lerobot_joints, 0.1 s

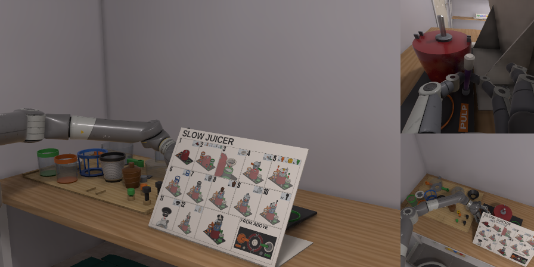R joints -39 96 -84 74 12 60 154, 740 -233 91, 6 -92 -39, -100 -7 1, 9, tips 0 -17 176, 30 94 176, 0 15 178, -30 95 177. Torso joints 797. Base. Camera -353 -1334 595, 68 70 -22, 72 -70 -2
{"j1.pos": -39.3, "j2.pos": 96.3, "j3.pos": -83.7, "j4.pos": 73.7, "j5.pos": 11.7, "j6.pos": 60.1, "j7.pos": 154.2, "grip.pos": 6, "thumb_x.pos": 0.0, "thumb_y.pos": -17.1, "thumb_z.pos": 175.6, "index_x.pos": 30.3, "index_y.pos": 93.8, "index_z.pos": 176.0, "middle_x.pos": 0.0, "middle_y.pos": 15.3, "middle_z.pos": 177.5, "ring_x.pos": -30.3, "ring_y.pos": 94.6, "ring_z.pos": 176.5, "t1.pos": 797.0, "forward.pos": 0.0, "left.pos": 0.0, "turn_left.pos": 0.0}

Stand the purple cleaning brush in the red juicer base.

{"j1.pos": -39.2, "j2.pos": 96.8, "j3.pos": -83.6, "j4.pos": 73.4, "j5.pos": 11.9, "j6.pos": 60.1, "j7.pos": 154.7, "grip.pos": 0, "thumb_x.pos": 0.0, "thumb_y.pos": -10.9, "thumb_z.pos": 173.4, "index_x.pos": 30.3, "index_y.pos": 94.0, "index_z.pos": 175.9, "middle_x.pos": 0.0, "middle_y.pos": 4.9, "middle_z.pos": 173.3, "ring_x.pos": -30.3, "ring_y.pos": 93.9, "ring_z.pos": 176.9, "t1.pos": 797.1, "forward.pos": 0.0, "left.pos": 0.0, "turn_left.pos": 0.0}
